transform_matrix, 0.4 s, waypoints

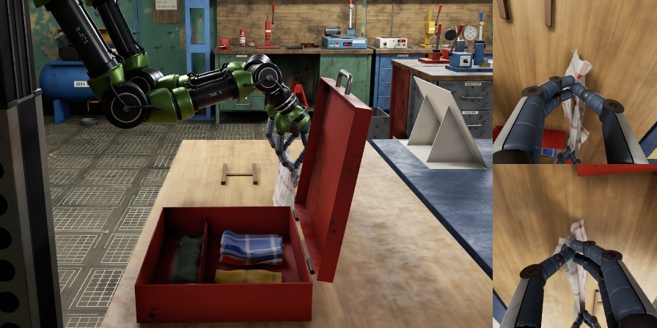R 640 -81 144, 1 0 -100, -100 -6 -1, 0, tips 0 -10 145, 12 2 146, -12 2 147. L 627 115 144, 0 0 -100, 100 6 0, 0, tips 0 4 145, 12 -9 146, -12 -10 146. Base. Camera 527 -1522 545, 0 96 -27, 100 0 0
right matrix: 0.062 -0.998 0.008 0.640 -0.998 -0.062 0.005 -0.081 -0.004 -0.008 -1.000 0.144; gripper: 0.000; thumb: 0.000 -0.010 0.145; index: 0.012 0.002 0.146; middle: -0.012 0.002 0.147
left matrix: -0.059 0.998 0.004 0.627 0.998 0.059 -0.005 0.115 -0.005 0.004 -1.000 0.144; gripper: 0.000; thumb: 0.000 0.004 0.145; index: 0.012 -0.009 0.146; middle: -0.012 -0.010 0.146
base: 0.000 0.000 0.000

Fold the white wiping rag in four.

right matrix: 0.000 -1.000 0.004 0.618 -1.000 0.000 -0.005 -0.082 0.005 -0.004 -1.000 0.177; thumb: 0.000 0.005 0.138; index: 0.012 -0.007 0.140; middle: -0.012 -0.012 0.140
left matrix: 0.001 1.000 0.004 0.619 1.000 -0.001 -0.006 0.116 -0.006 0.004 -1.000 0.176; thumb: 0.000 -0.011 0.137; index: 0.012 0.003 0.141; middle: -0.012 0.001 0.141
